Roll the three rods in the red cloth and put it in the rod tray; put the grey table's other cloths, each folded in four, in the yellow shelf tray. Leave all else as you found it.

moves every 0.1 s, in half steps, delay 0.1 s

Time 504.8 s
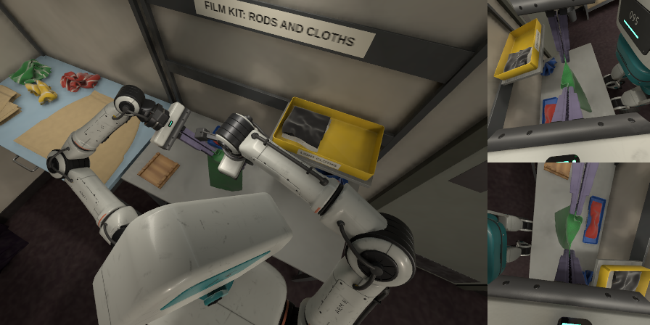C561 R498650332502596528543474586002e552591263 L475650344568572487457525413003e370643331

hold
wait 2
R506496499 L504496497502502500500
R509494496 L509492496
R511492494 L511490496504500499500
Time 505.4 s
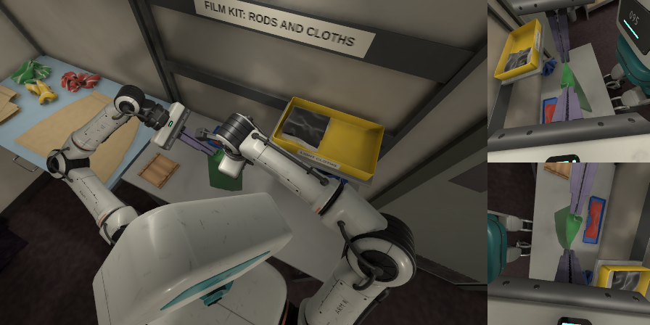C561 R498650332502596528543474586002e552591262 L475650343568572487457526414003e370643331

R511490496502498498500 L511492496
R513488495 L511490494502500498500
R515486493502500498500 L515488493
R519486492 L517486493502500498500
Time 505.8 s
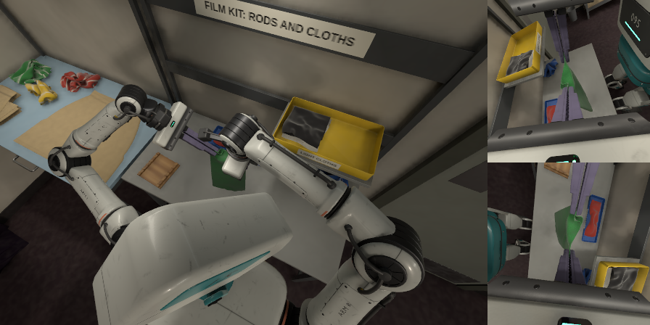C561 R501648331503596529542473586002e554590261 L478648342569572489457528414003e371641332

R521484492504500499500 L519482492504500497500
R523480491504500499500e527506493 L523480491504500497500
R526478489504500497500 L527480491504500497500
R531476490504500497500 L529476490505500497500
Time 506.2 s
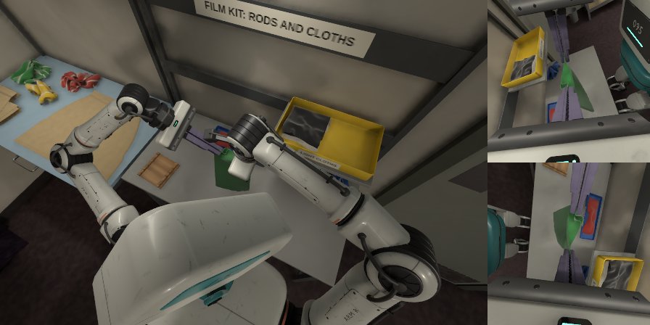C561 R505644329504595531542470586002e558591258 L482644340570571490457530415003e374639334

R532472487505500497500 L530472488505500497500
R536468485505500497500 L534468485507500496500
R540464486507500496500 L540466484507500496500
R546462485507500495500 L542464486507500495500e532464508
